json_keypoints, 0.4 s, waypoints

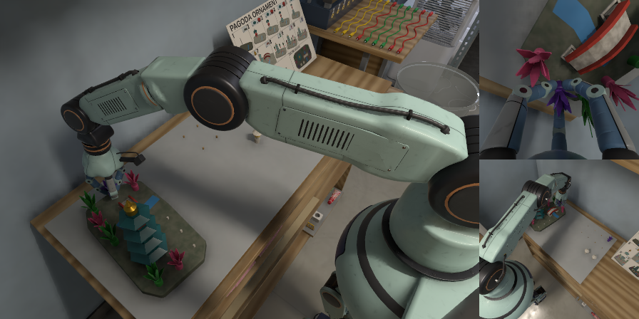R 654 234 822, -1 11 -99, -14 98 11, 11, tips 0 -12 146, 12 7 146, -13 8 146. Base. Camera 77 422 1516, 41 -52 -75, -79 -61 0
{"arm": {"points": [655.1, 220.0, 940.8, 656.6, 218.1, 819.8, 652.2, 249.1, 823.4], "thumb": [0.0, -12.2, 146.3], "index": [11.9, 6.9, 146.1], "middle": [-13.2, 7.6, 146.5]}, "base": [0.0, 0.0, 0.000]}

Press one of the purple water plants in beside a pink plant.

{"arm": {"points": [653.7, 220.5, 931.5, 655.2, 223.3, 811.1, 652.4, 243.1, 813.2], "thumb": [0.0, 0.3, 139.7], "index": [-3.8, -1.3, 137.1], "middle": [3.8, -2.5, 136.5]}, "base": [0.1, 0.2, 0.000]}
